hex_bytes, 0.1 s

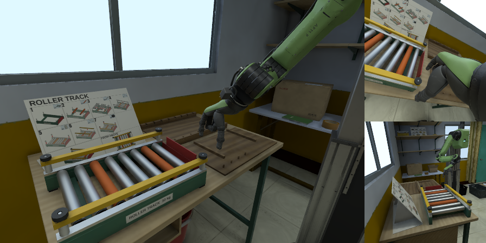R 96 250 546, -11 99 -6, -46 0 89, 55, tips 15 -1 125, 15 94 125, 6 43 74, -10 41 66. Base. Camera 445, 1 34 94, 100 -4 0

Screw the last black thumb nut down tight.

7F977177F82C86A7496E5800800800800800800800800800800800800800800800
